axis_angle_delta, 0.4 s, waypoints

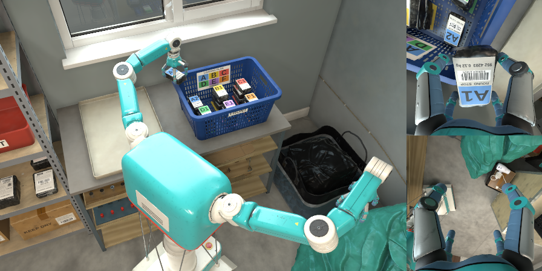R 393 -588 301, 0 1 -100, -73 -69 0, 122, tips 0 -67 123, 67 0 123, 0 68 123, -67 0 123. L 488 483 282, -1 1 -100, -70 -71 0, 99, tips 0 57 124, 53 0 124, 0 -55 123, -54 0 123. Base. Camera -495 -625 1447, 49 45 -75, 68 -74 0

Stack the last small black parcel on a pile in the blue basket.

right position: 0.0 0.0 0.0; gripper: 12.2; thumb: 0.0 -0.1 0.1; index: 0.1 0.0 0.0; middle: 0.0 0.1 0.0; ring: -0.1 0.0 0.0
left position: 6.6 -6.8 -5.0; rotation: -0.01 -0.02 -1.00 23.3; gripper: 8.4; thumb: 0.0 -1.2 0.1; index: -1.9 0.2 -0.1; middle: -0.2 2.2 -0.1; ring: 2.3 0.2 -0.2
base: 0.0 0.0 0.0
